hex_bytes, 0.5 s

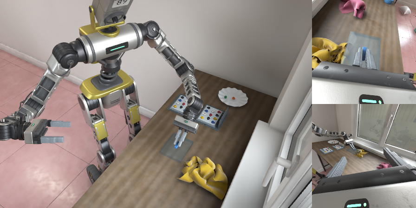R -310 726 639, 99 7 7, 9 -36 -93, 110. L 140 940 774, -39 60 -70, -87 0 49, 11. Base. Camera 1821, 3 67 74, 100 -4 0

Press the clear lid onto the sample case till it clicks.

8008008008008008000004837733627E89957FAFFF800800800
